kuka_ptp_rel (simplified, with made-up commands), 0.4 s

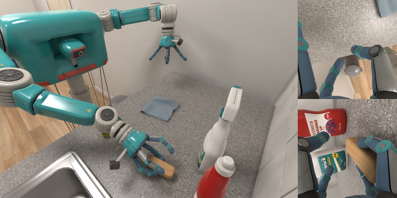R joints 74 17 -85 42 14 -25 -50, 761 -84 50, 89 20 -41, -44 63 -64, 66, tips 0 -47 123, 32 0 123, 0 33 123, -46 0 123. L joints 77 72 -65 101 -85 89 -15, 479 329 171, 7 -1 -100, 49 -87 4, 22, tips 0 17 123, 92 0 112, 0 -18 123, -93 0 111. Torso joints 506. Camera 882 -263 454, -54 59 -60, 74 67 -2

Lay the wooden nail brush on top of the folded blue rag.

R: PTP_REL {A1 1.52, A2 3.07, A3 -0.07, A4 5.63, A5 2.25, A6 -2.94, A7 -1.09}
R: GRIP(62.5)
